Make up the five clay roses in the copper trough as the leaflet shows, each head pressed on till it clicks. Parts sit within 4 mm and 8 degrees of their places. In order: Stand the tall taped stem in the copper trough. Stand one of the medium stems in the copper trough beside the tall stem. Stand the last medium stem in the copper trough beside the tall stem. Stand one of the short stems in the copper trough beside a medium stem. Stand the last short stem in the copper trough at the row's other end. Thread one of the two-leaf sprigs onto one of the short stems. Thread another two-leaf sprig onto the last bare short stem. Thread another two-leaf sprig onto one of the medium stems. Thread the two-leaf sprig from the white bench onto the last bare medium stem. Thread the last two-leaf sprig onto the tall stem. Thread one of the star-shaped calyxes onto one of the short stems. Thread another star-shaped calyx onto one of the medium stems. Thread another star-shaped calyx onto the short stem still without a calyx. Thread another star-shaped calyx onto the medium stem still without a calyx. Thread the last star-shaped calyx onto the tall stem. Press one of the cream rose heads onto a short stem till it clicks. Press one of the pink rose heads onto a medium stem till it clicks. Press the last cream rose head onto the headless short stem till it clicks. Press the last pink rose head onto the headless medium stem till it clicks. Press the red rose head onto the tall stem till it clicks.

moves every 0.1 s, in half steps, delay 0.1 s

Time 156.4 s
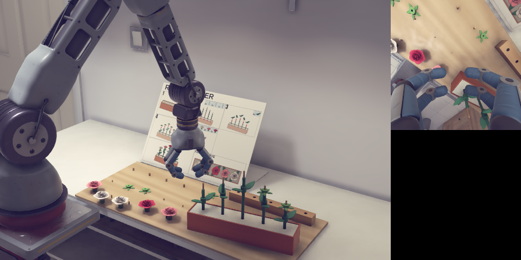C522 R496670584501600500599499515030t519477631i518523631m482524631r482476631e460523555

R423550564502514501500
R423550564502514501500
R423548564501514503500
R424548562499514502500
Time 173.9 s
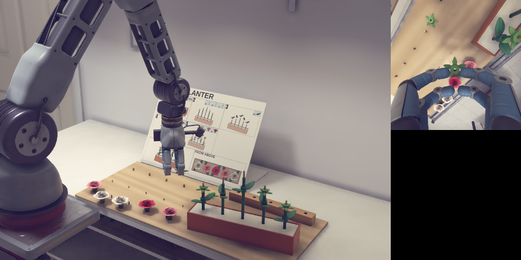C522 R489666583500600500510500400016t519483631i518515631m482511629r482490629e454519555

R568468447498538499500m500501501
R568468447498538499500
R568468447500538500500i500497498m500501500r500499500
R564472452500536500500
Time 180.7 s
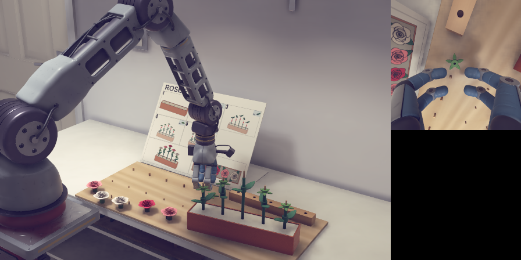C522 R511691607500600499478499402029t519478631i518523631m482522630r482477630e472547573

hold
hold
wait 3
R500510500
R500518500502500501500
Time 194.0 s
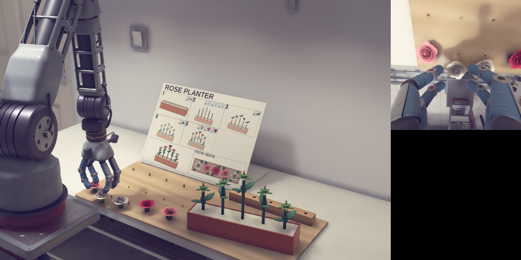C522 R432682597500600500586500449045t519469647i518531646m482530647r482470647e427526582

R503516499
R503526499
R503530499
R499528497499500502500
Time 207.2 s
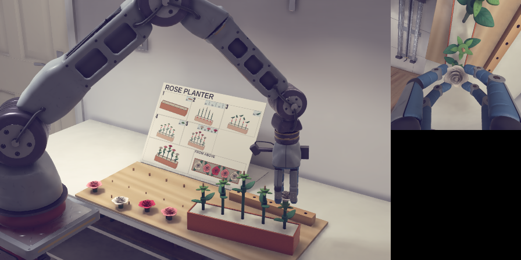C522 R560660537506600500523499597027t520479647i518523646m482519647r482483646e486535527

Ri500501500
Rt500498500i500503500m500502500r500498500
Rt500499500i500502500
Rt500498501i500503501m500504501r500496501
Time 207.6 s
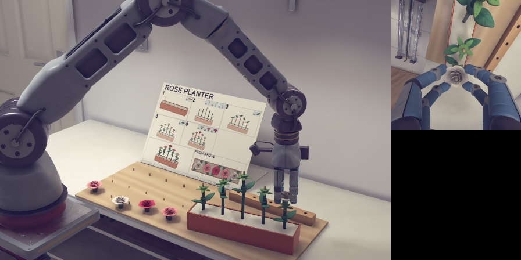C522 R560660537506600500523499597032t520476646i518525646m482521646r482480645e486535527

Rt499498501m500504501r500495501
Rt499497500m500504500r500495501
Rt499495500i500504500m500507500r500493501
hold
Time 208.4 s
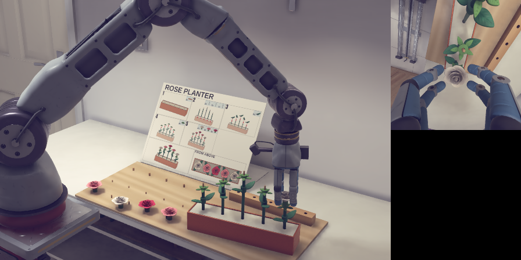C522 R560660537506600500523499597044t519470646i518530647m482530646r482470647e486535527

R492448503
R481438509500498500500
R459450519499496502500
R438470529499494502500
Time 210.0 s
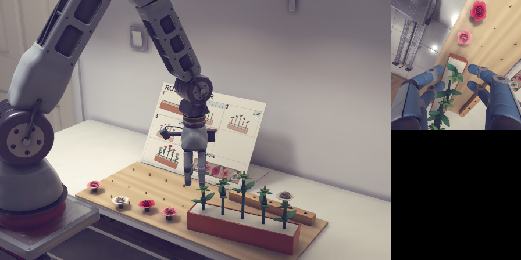C522 R501660564502600499506501600044t519470646i518531647m482530646r482470647e457516541

R426564532501492503500
R444572527501494503500
R461572518
R475560511
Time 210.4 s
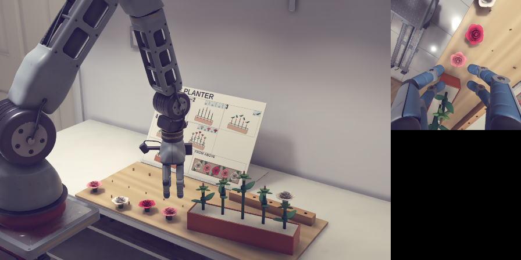C522 R488672570501600499501501600044t519470646i518531647m482530646r482470647e459521551

R487542505
R494526504
R497510501
R500504500
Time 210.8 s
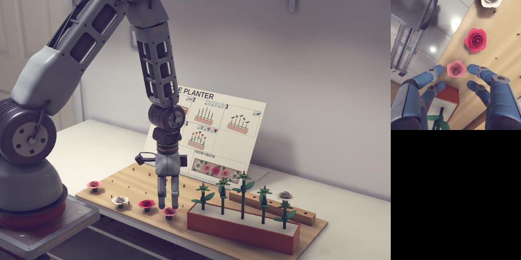C522 R484682572500600500501500600044t519470646i518531647m482530646r482470647e464527557

hold
hold
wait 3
R500508500
R502518501
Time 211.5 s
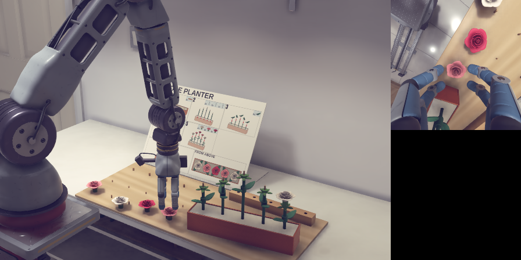C522 R484682572500600500501500600044t519470646i518531647m482530646r482470647e464527557

R502526501
R502530501
R502530501500498500500
R500526500t500502500i500498500m500499500r500502500
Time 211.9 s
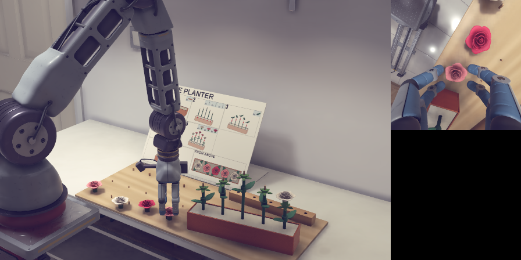C522 R484687572500600500501500600044t519470646i518531647m482530646r482470647e467531560

R500516500t500505500i500495500m500496500r500505500
R500510500i500495500
Rt500505500i500495500m500496500r500505500
R500500500500502500500t500505500i500495500m500496500r500505500
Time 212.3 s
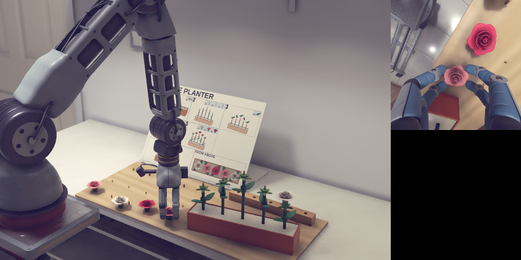C522 R484691572500600500500500600035t519475646i518526647m482527646r482474647e470534562

Rt500505500i500495500m500496500r500505500
Rt500505500i500495500m500496500r500505500
Rt500505500i500495500m500496500r500505500
Rt500499500i500499500m500501500r500505500
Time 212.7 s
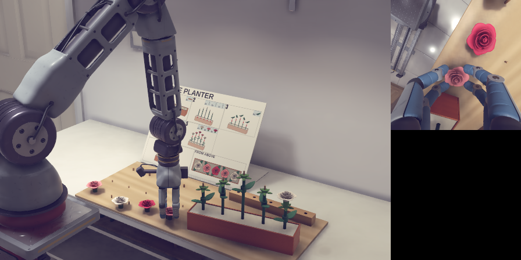C522 R484691572500600500501500600025t519480647i518521647m482523646r482479647e470534562

Rt499508497i500488496m500489497r500511496
Rt499516493i500476490m500476491r500522490
Rt500517493i500475489m500475490r500523490
R500486500t500514494i500479491m500478491r500521491
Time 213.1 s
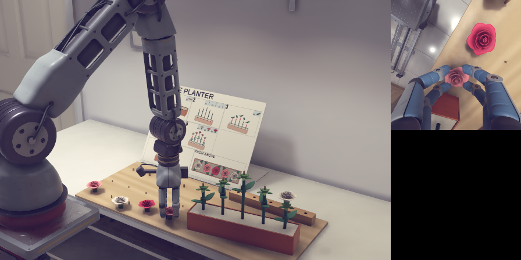C522 R484690572500600500501500600018t519484645i518518646m482521646r482482646e470534562

R500468500t499512495m500479492
R505440498
R513420495500502500500
R523406488500504500500
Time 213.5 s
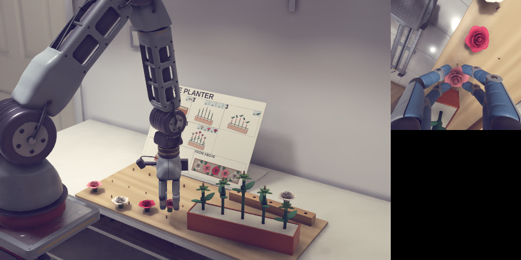C522 R485682572500600500501500600017t519485645i518517645m482520645r482482646e466529558

R533406486500506500500
R547412479501508498500t499514494i500477490m500477490r500525488
R560420474501508498500t499516493i500474488m500474488r500528486
R572430467499510497500t499514494i500476490m500476490r500526488
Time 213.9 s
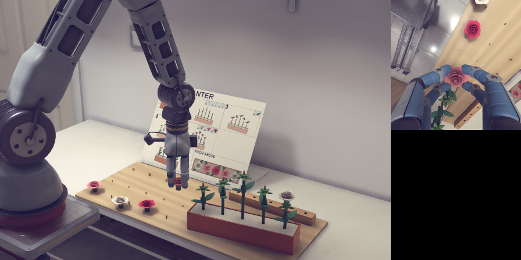C522 R493664568501600501506499600015t519485645i518517645m482519645r482482646e456517547

R580438464499514497500t499511496i500479491m500479492r500523490
R585446462499514497500
R588448461499514497500t499511496i500480492m500480493r500522491
R589450459499514497500m500480492
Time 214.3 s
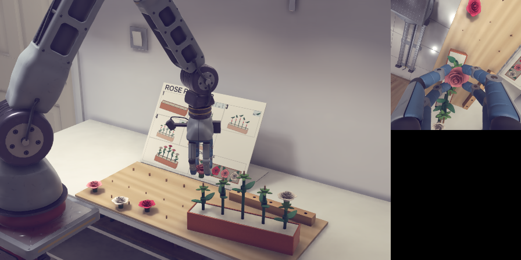C522 R509651561502600500514499599016t520485645i518517645m482520645r482482646e454513537

R589450459499514497500t498511495
R588454461499514497500t498512494i500479490m500478491r500523489
R588460461498514495500t498511495i500480492m500480492r500522491
R591476460498514495500
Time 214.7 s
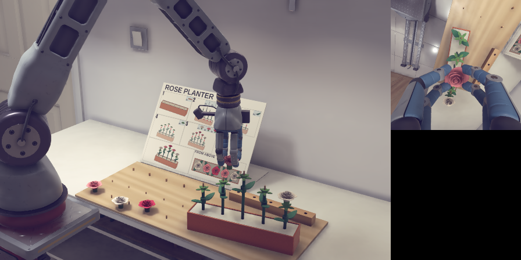C522 R525642554504600500523499597016t520485645i518517645m482520645r482482646e458514532

R590494462500514496500
R577506467499512497500t498512495i501479491m501478491r501523490
R558508474499510497500t498511495i501480492m501480492r501522490
R536506483499506497500t498512495i501479491m501478491r501523490
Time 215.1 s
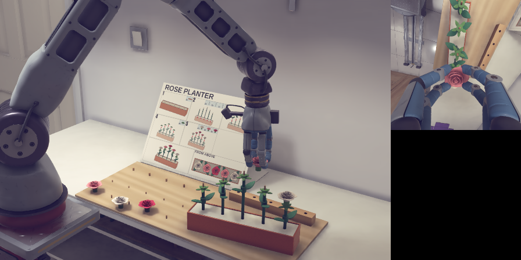C522 R544640545506600499533499594016t520485645i518517645m482520645r482482646e466518529

R523502488499504497500t499511495i501480492m501480492r501522490
Ri501480492m501480492r501522490
R504500500i501480492m501480492r501522490
hold
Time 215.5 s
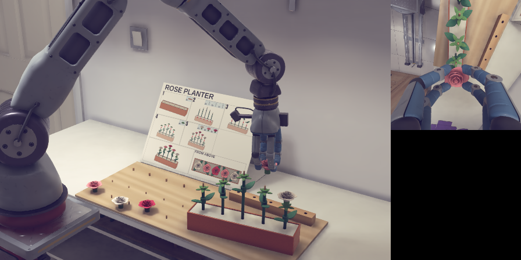C522 R548641543507600498535499594016t520485645i518517645m482520645r482482646e470521528

hold
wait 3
R497506501
R497514501502502501500
R495524502502504501500
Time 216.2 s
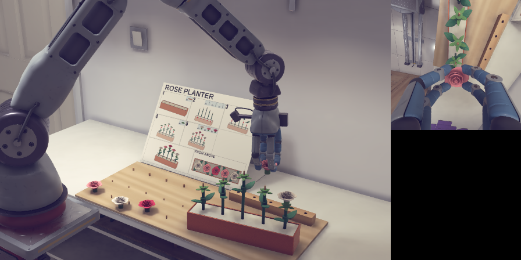C522 R548641543507600498535499594016t520485645i518517646m482520645r482482646e470521528

R495530502
R495530502500502500500t498511496i501480492m501480492r501522490
R496526500i501480492m501480492r501522490
R497518501i501480492m501480492r501522490
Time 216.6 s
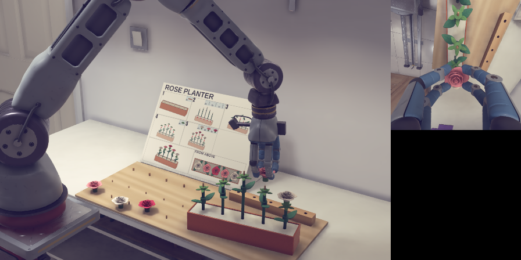C522 R547646544507600499537499593016t520485645i518517646m482520645r482482646e472523529

R500514500i501480492m501480492r501522490
R503512499i501480492m501480492r501522490
R503512499i501480492m501480492r501522490
R502512501i502480492m502480492r502522490
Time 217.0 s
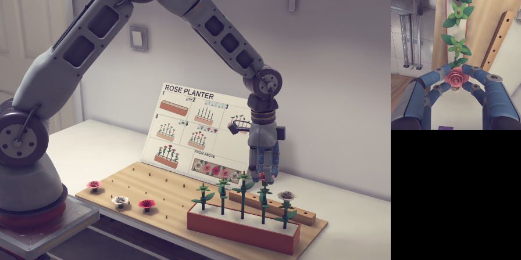C522 R547650544507600499537499593017t520485645i518517646m482520645r482482646e473524529

R500512500i502480492m502480492r502522490
R498512499i502480492m502480492r502522490
R500510500i502481492m502480492r502522490
Ri502481492m502480492r502522490
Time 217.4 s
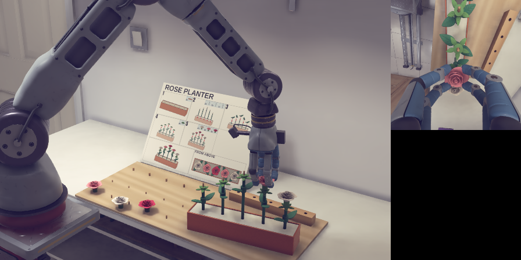C522 R547652544507600499537499593017t520485645i518517646m482520645r482482646e475525529

R500502500t498512495i502479491m502478491r502524489
Rt498514494i502476489m502475489r502527487
Rt498516492i502473487m502472487r502529485
Rt498517492i502472487m502471486r502530485
Ri502472486m502471486r502530485
Ri502472486m502471486r502530485
R500504500i502472486m502471486r502530485
R500508500i502472487m502471486r502530485
R500514500i502472487m502471486r502530485
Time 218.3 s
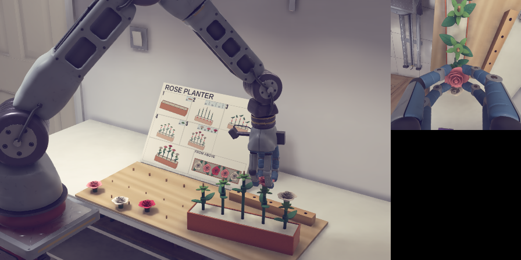C522 R547653544507600499537499593016t520485645i518517645m482519645r482482645e475525529

R500518500i502472487m502471486r502530485
R498518499i502472487m502471487r502530485
R498520499i502472487m502471487r502530486
Rt499518491i500472486m500472487r500529486
hold
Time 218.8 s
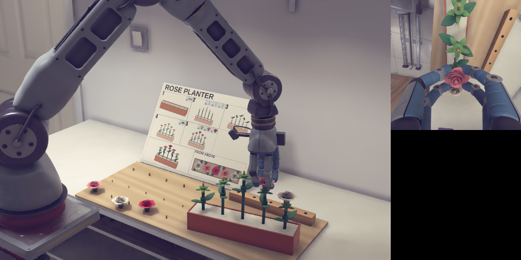C522 R547653544507600499537498593015t520485645i518517645m482519645r482483645e475526529

R498512499
R498508499
R498502499
R498496499
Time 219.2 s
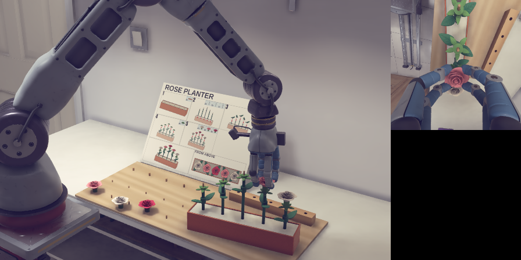C522 R547653544507600499537499593015t520486644i518517645m482519645r482483645e475526529

R500492500
R500488500t498515494i500475489m500476490r500526489
Rt498511496i500481492m500481493r500520492
hold
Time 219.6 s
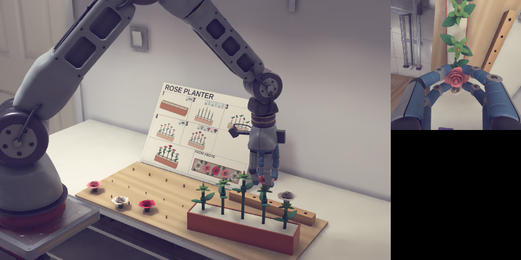C522 R547651544507600499537499593016t520485645i518517645m482519645r482482646e474525529

Rt498512495r500521491
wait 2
R500502500t499506498i500490497m500490497r500511497
R501506503t501500500i500499500m500499500r500501500
R499508502t500499500i500501500m500501500r500499500
R500508500t500501500i500499500m500499500r500501500
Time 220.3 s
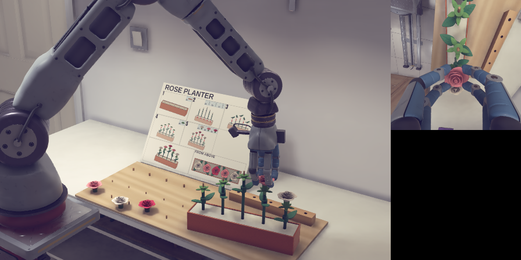C522 R547652544507600499537499593018t520484646i518518646m482520646r482481646e474525529

R500504500t499500499i500499499m500499499r500501499
Ri500500499m500499499
Rt499497499i500502499m500502499r500499499
R500502500t499497501
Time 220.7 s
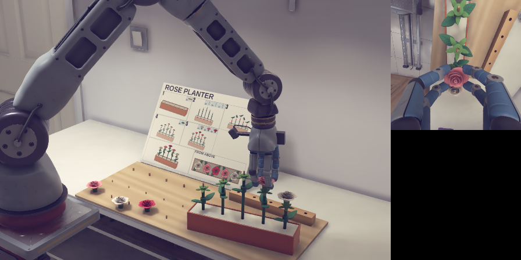C522 R547653544507600499537499593019t520483645i518519645m482522646r482479646e475525530

Rt499497501i500502500r500499500
Rt499497500i500503500m500502500r500498500
Rm500501500r500498500
Rt500498500m500501500r500498500
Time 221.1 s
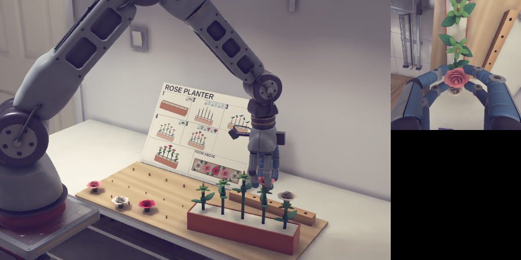C522 R547653544507600499537499593026t519479646i518521645m482524645r482478646e475525530

Rt500496501i500502501m500502501r500497501
Rt500495501i500504501m500503501r500497501
Rt500493501i500507501m500507501r500494501
Rm500505501r500495500
hold
